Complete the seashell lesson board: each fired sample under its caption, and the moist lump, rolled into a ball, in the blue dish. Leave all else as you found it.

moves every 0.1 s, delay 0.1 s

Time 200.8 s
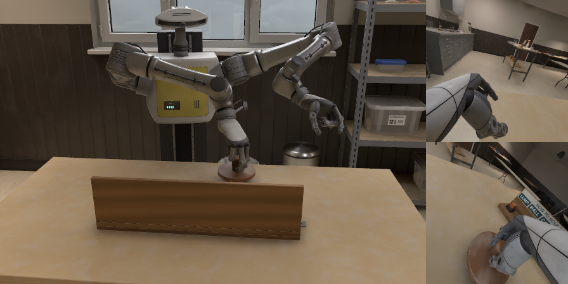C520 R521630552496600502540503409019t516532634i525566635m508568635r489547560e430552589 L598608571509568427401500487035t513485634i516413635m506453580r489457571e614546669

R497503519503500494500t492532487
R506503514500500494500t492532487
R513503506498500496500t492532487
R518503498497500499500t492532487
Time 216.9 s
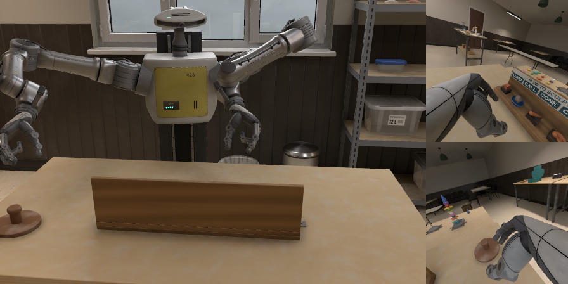C520 R370608522552568448429500429055t513515634i526586635m507586635r489544571e327556644 L522608536468568434410500544031t513483634i516416636m507453580r489457571e580537622

done
